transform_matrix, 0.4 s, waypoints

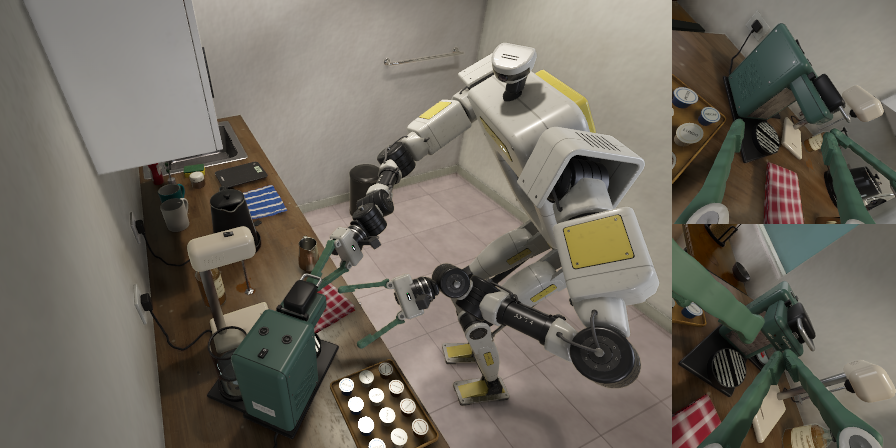R 699 354 189, 64 75 -18, 37 -10 92, 0. L 612 425 146, 96 16 -24, 28 -69 67, 118. Camera 673 1064 916, -3 -79 -61, -100 6 -2
right matrix: -0.676 0.368 0.639 0.699 0.655 -0.097 0.749 0.354 0.337 0.925 -0.175 0.189; gripper: 0.000
left matrix: 0.055 0.284 0.957 0.612 0.708 -0.687 0.164 0.425 0.705 0.668 -0.239 0.146; gripper: 0.118

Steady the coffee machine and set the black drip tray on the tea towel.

right matrix: -0.675 0.370 0.638 0.700 0.655 -0.097 0.749 0.354 0.340 0.924 -0.177 0.190
left matrix: 0.207 0.360 0.910 0.626 0.344 -0.897 0.277 0.400 0.916 0.256 -0.309 0.096
